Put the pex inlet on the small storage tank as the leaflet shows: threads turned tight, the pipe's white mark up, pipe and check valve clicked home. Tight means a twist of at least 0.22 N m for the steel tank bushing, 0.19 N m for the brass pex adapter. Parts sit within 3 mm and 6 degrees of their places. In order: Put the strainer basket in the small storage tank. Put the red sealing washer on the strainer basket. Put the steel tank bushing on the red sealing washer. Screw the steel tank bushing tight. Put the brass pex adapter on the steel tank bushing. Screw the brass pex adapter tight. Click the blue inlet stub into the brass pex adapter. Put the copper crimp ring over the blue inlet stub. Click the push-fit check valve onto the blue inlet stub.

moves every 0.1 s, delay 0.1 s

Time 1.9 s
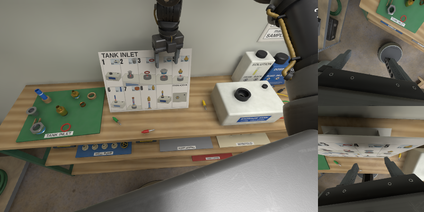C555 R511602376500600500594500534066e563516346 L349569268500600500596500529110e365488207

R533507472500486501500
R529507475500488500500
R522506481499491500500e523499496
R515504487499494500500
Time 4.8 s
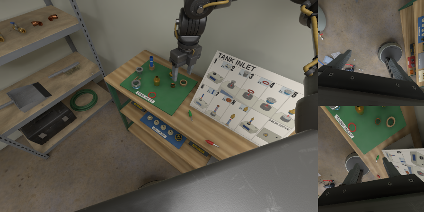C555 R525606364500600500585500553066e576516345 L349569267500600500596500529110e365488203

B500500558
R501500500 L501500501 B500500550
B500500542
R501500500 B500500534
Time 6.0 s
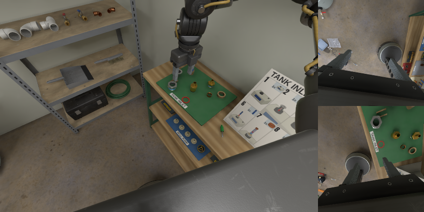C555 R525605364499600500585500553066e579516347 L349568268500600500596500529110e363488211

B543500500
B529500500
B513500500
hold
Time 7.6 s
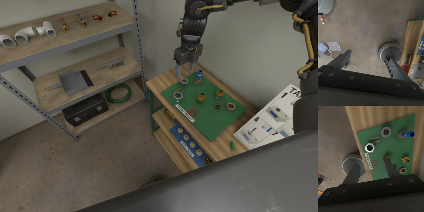C555 R531614379499600499581501559066e577524347 L349569267500600500596500529110e365488207

R516543544501492500500
R514547538502492500500e486543510
R510547526501493500500e488544508
R507543516501494500500
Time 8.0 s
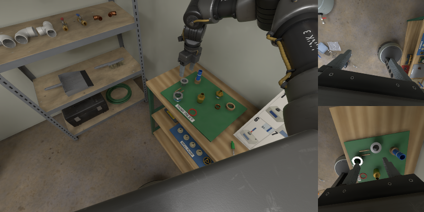C555 R538632396499600499573501568066e571540351 L349569267500600500596500529110e365488207

R502532508
R500522502501498500500
R499511500
hold
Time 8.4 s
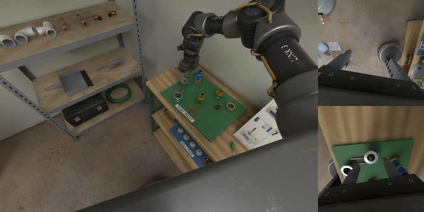C555 R539644399499600499570501571066e568548352 L349569267500600500596500529110e365488207

hold
hold
R499504503
R498510505
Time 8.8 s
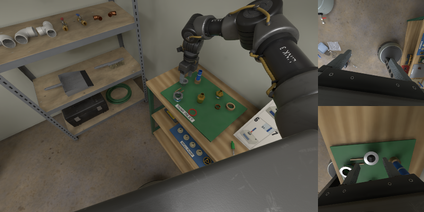C555 R539645399499600500570501571066e568548352 L349569267500600500596500529110e364488207

R498514504
R499514502
R500509500
hold
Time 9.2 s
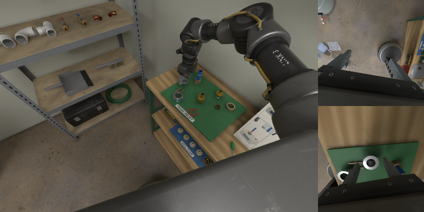C555 R538650400499600499570501571066e565552352 L349569267500600500596500529110e365488207

hold
R500499500501500500473
hold
hold
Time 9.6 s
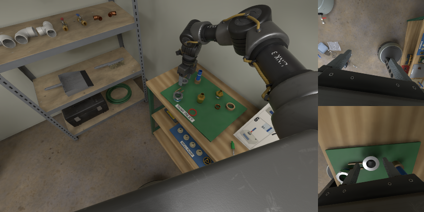C555 R538650400499600500570501571064e565552352 L349569267500600500596500529110e365488207

hold
hold
hold
R500500500500500500492
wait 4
R501486499
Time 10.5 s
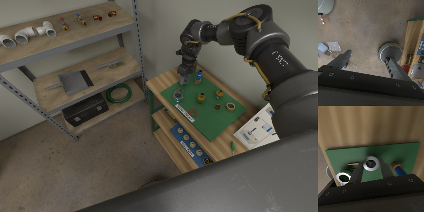C555 R538650400499600500570500571045e566552352 L349569267500600500596500529110e365488207

R501471496
R503454487
R506448474499500499500e531457493
R510447461
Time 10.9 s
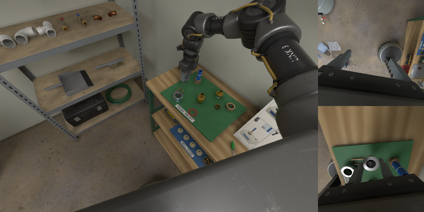C555 R539637397499600501570500571045e574540350 L349569267500600500596500529110e365488207

R512452451
R513459444
R514464441e542476481
R515470439e538475479
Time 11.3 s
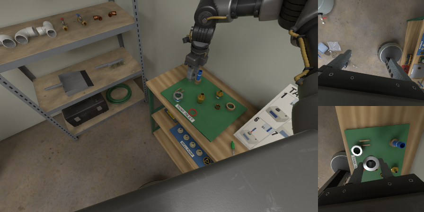C555 R542621380500600501570499571045e588530346 L349569267500600500596500529110e365488207

R514474439e532473478
R513478443e527478480
R512483451e523485483
R509488464
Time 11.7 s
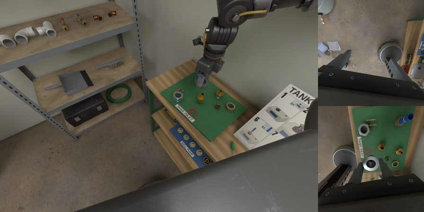C555 R548609356500600501570499571045e602520337 L349569267500600500596500529110e365488207

R506493476
R503497488
R500499496
hold
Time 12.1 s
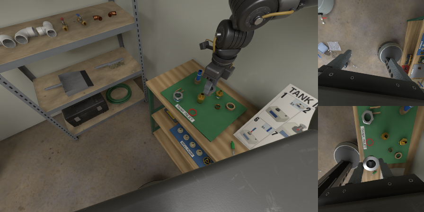C555 R550606345500600500570500571045e607518333 L349569267500600500596500529110e364488207

hold
hold
B500500498
B500500493
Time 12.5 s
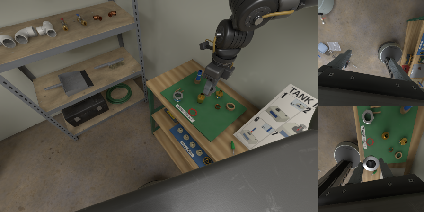C555 R550606345500600500570500571045e607518333 L349569267500600500596500529110e365488207

B500500485
R501500500 B500500477
R502500500 L501500501 B500500470
B500500462
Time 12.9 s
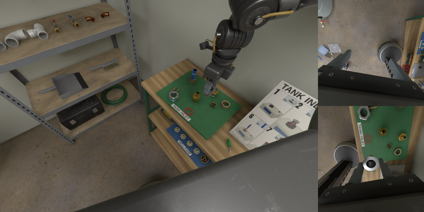C555 R551606345500600500570500571045e607518333 L349569267500600500596500529110e365488207

B500500455
R501500500 L501499501 B500500450
B500500444
B500500438
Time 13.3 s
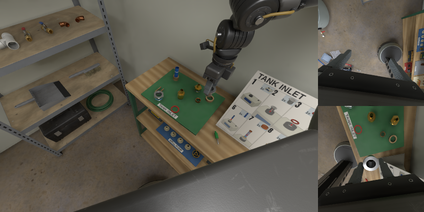C555 R551606345500600500570500571045e607518333 L350569268500600500596500529110e365488207

B500500432
R501500499 B500500428
L501500501 B500500424
B500500421
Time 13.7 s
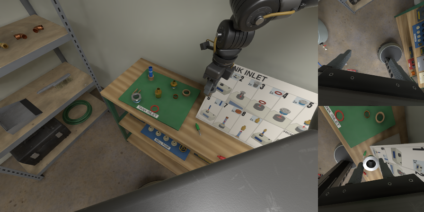C555 R551606345500600500570500571045e607518333 L350569268500600500596500529110e365488208

B500500418
B500500417
B500500416
R501500500 B500500417
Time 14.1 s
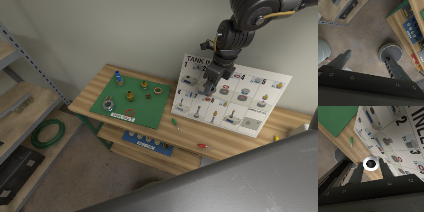C555 R551606345500600500570500571045e607518333 L350569268500600500596500529110e365488208

B500500417
B500500418
B500500420
B500500422
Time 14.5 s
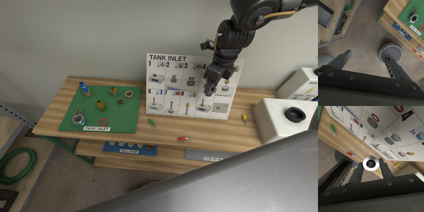C555 R551606345500600500570500571045e608518333 L350569268500600500596500529110e365488208

B500500427
B500500430
B500500437
B500500441
